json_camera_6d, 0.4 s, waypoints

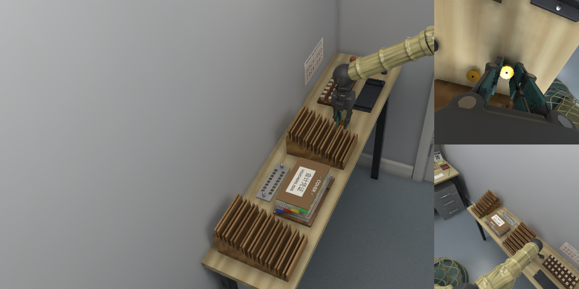R 512 -97 1826, 16 70 70, 85 26 -46, 24. Base. Camera 1317, -17 -70 -70
{"arm": {"position": [0.512, -0.097, 1.826], "rotation": [0.501, -0.666, 0.553, 0.851, 0.259, -0.458], "gripper": 0.024}, "base": [0.000, 0.000, 0.000]}

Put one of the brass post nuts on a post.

{"arm": {"position": [0.487, -0.144, 1.745], "rotation": [0.357, -0.698, 0.621, 0.920, 0.148, -0.363], "gripper": 0.013}, "base": [0.000, 0.000, 0.000]}
